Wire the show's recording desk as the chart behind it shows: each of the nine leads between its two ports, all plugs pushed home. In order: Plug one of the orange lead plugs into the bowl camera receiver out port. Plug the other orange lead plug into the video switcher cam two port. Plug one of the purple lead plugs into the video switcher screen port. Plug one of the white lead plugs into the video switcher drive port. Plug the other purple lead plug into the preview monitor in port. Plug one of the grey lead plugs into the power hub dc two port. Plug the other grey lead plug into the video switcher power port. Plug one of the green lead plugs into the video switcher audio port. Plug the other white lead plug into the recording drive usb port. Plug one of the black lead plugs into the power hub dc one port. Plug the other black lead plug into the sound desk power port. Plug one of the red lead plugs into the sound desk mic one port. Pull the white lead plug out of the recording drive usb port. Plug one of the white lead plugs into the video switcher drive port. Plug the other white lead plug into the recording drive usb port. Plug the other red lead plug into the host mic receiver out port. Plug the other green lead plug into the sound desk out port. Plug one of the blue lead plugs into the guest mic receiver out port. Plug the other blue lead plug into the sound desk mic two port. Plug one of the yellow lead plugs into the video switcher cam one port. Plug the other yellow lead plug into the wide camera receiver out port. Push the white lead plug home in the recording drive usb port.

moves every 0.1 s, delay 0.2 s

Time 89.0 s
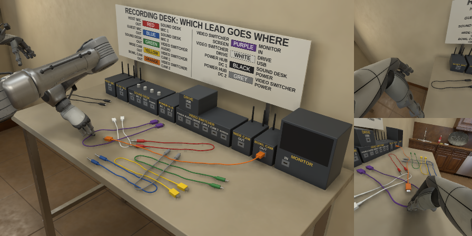C527 R412682574532591527565500424000t517543636i519553635m507549567r489547560e434589544 L323629657542591498494500400104t509510633i525388635m506387635r489387631e220566603

Rt499498499i499507500m500498507r500497507
Rt497485499i497517501m500499508r500498507
Rt498486498i497521500m500500507r500499506
Rt498487497i497518499m500500503r500499506
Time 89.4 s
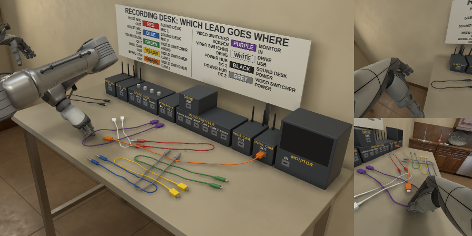C527 R412682574532591527565500424000t516539636i518559635m507547574r489544566e434589544 L323629657542591498494500400104t509510633i525388635m506387635r489387631e220566603

Rt499495499i499507500m500500502
Rm500500502
Rm500500502
Rt500501500m500500502
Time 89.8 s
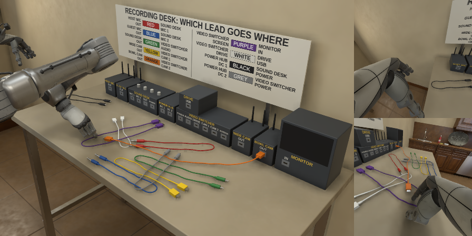C527 R412682574532591527565500424018t515527634i516575635m507547577r489543571e434589544 L323629657542591498494500400104t509510633i525388635m506387635r489387631e220566603

Ri500499500m500500502
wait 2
R500488498
R500477498500499500500
R502466498500496500500
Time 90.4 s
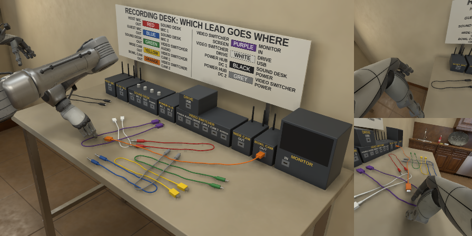C527 R412681574532591527565500424017t515528634i516574636m507547580r489543572e434588544 L323629658542591498494500400104t509510633i525388635m506387635r489387631e220566603

R504462497500491499500
R508468495500483500500
R512479493500475500500
R514487492500470500500
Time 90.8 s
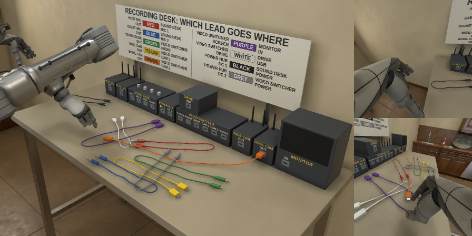C527 R413667574528591532575500434017t515528634i516574636m507547580r489543572e437576539 L323629657542591498494500400104t509510633i525388635m506387635r489387631e220566603

R514489492500469499500
R514489493500469499500e517474469
R515489493500469500500e518475463
R515491493500469500500e521479458
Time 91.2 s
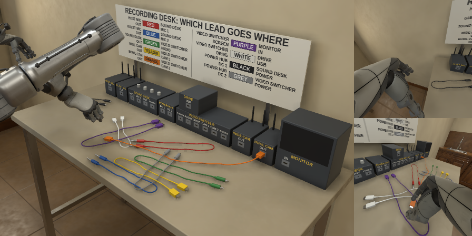C527 R419662572512591540596499473017t515528634i516574636m507547580r489543572e444565527 L323629657542591498494500400104t509510633i525388635m506387635r489387631e220566603

R515493492500469500500e523483453
R515495493500469500500e523486449
R516496494501469500500e521489446
R517498494501469500500
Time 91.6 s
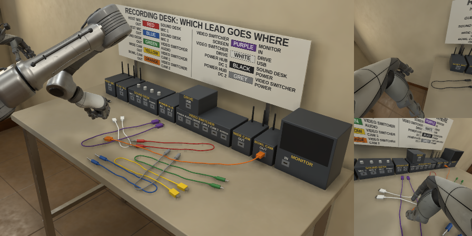C527 R424660570493591541598499517017t515528634i516574636m507547580r489543572e453557508 L323629657542591498494500400104t509510633i525388635m506387635r489387631e220566603

R516500493500469500500
R516503493500469501500
R517504494500469501500e512505453
R517506495500469501500e510509461
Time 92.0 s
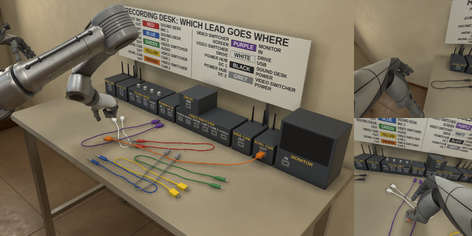C527 R429660567476591534581499559017t515528634i516574636m507547580r489543572e459555487 L323629657542591498494500400104t509510633i525388635m506387635r489387631e220566603

R517507496501470501500e505505476
R514514497501472501500e501502498
R510520498501477500500e500502514
R505523500500485500500e503511517
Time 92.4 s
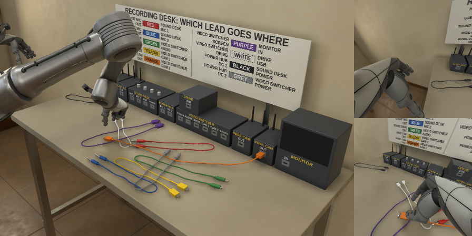C527 R435664565464591520548500587017t515528634i516574636m507547580r489543572e462556477 L323628657542591498494500400104t509510633i525388635m506387635r489387631e220566603

R500522500500493501500e506518512
R498517500e507518506
R497512499e506515503
R498507499e504511502
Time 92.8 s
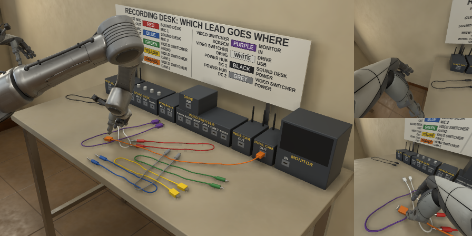C527 R436673565461591515535500594017t515528634i516574636m507547580r489543572e464562481 L323629658542591498494500400104t509510633i525388635m506387635r489387631e220566603

R499504499500500500500e503507500
R500501500e501503502
hold
hold
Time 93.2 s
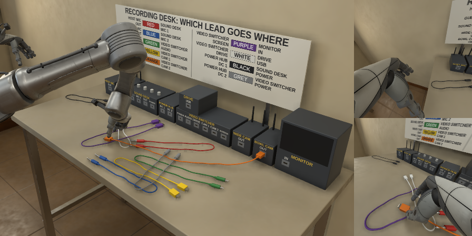C527 R435675565461591515535500594017t515528634i516574636m507547580r489543572e465565481 L323629657542591498494500400104t509510633i525388635m506387635r489387631e220566603

hold
R497504500501503500500
R495508501500506500500
R494512501500506500500e510529492
